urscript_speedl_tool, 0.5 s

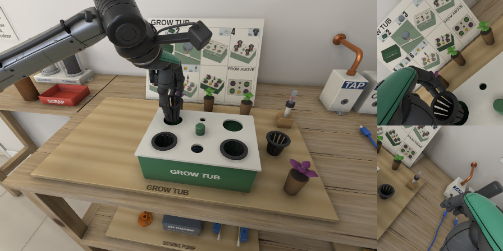R 358 98 191, 0 100 0, 10 0 100, 96, tips 15 -12 123, 21 106 124, 4 106 125, -13 107 122, -28 104 102. L -45 228 376, 0 100 4, -27 4 -96, 52, tips 15 -11 124, 24 -78 126, 6 -79 125, -10 -41 59, -21 -40 54. Base. Head 6 29. Camera 390, -1 63 77, 100 2 0

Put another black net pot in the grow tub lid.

speedl(in_tool([0.000, 0.000, 0.000, 0.00, 0.00, 0.00]), a=5) # right
rq_move(0) # right
set_thumb([0.000, 0.000, 0.000]) # right
set_index([0.000, 0.000, 0.000]) # right
set_middle([0.000, 0.000, 0.000]) # right
set_ring([0.000, 0.000, 0.000]) # right
set_little([0.000, 0.000, 0.000]) # right
speedl(in_tool([0.002, 0.001, 0.063, 0.01, 0.02, 0.00]), a=5) # left
rq_move(156) # left
set_thumb([0.000, 0.000, 0.000]) # left
set_index([0.000, 0.000, 0.000]) # left
set_middle([0.000, 0.000, 0.000]) # left
set_ring([0.000, 0.000, 0.000]) # left
set_little([0.000, 0.000, 0.000]) # left
set_base([0.000, 0.000, 0.000])
set_head([0.00, 0.00])
